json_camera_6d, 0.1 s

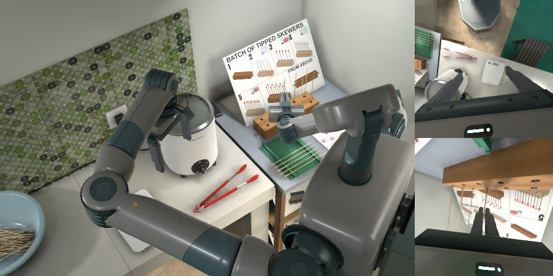R 304 -166 2020, 7 -54 84, -100 1 9, 7. L -97 39 1480, 8 68 73, -53 65 -54, 128. Base. Camera 1518, -8 -67 -74
{"right": {"position": [0.304, -0.166, 2.020], "rotation": [0.054, 0.842, 0.537, -0.996, 0.006, 0.092], "gripper": 0.007}, "left": {"position": [-0.097, 0.039, 1.480], "rotation": [0.846, 0.346, -0.407, -0.528, 0.651, -0.545], "gripper": 0.128}, "base": [0.000, 0.000, 0.000]}

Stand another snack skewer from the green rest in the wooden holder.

{"right": {"position": [0.304, -0.153, 2.007], "rotation": [0.025, 0.864, 0.504, -0.996, -0.022, 0.088], "gripper": 0.008}, "left": {"position": [-0.097, 0.039, 1.480], "rotation": [0.846, 0.346, -0.407, -0.528, 0.652, -0.544], "gripper": 0.128}, "base": [0.000, 0.000, 0.001]}
